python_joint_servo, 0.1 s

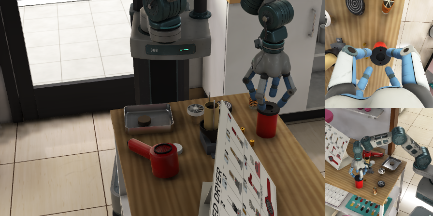R joints -10 -31 38 78 0 63 -19, 575 329 125, 0 0 -100, 51 86 0, 60, tips 0 -39 157, 40 0 157, 0 40 158, -40 0 157. Torso joints 586. Base. Camera 1844 56 901, -84 -2 -53, -1 100 -3
arm.servo_j([-0.168, -0.540, 0.664, 1.369, 0.000, 1.107, -0.329])
arm.gripper.move(0.060)
arm.move_thumb(0.000, -0.039, 0.157)
arm.move_index(0.040, 0.000, 0.157)
arm.move_middle(0.000, 0.040, 0.158)
arm.move_ring(-0.040, 0.000, 0.157)
torso.move(0.586)
base.move(0.000, 0.000, 0.000)

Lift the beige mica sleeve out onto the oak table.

arm.servo_j([-0.130, -0.522, 0.591, 1.368, 0.002, 1.183, -0.375])
arm.gripper.move(0.046)
arm.move_thumb(0.000, -0.035, 0.156)
arm.move_index(0.032, 0.000, 0.155)
arm.move_middle(0.000, 0.031, 0.156)
arm.move_ring(-0.033, 0.000, 0.155)
